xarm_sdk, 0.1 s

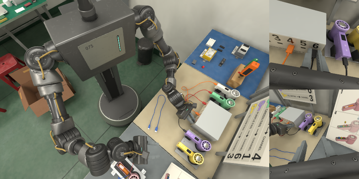R 631 -32 220, 45 67 -59, 83 -55 0, 43. L 627 292 55, 78 23 -59, 28 -96 -1, 15. Base. Camera 593 -111 894, -39 22 -89, 54 84 -2
right.set_servo_cartesian([630.7, -31.9, 220.3, 179.5, -53.9, 56.9])
right.set_gripper_position(334)
left.set_servo_cartesian([627.2, 291.7, 55.1, -179.4, -54.1, 15.9])
left.set_gripper_position(114)
base.move(0.0, 0.0, 0.0)

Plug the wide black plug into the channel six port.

right.set_servo_cartesian([630.5, -32.1, 220.4, 179.5, -53.9, 56.9])
left.set_servo_cartesian([625.1, 291.1, 54.8, -180.1, -54.3, 16.5])
left.set_gripper_position(230)
base.move(-0.2, 0.0, 0.0)
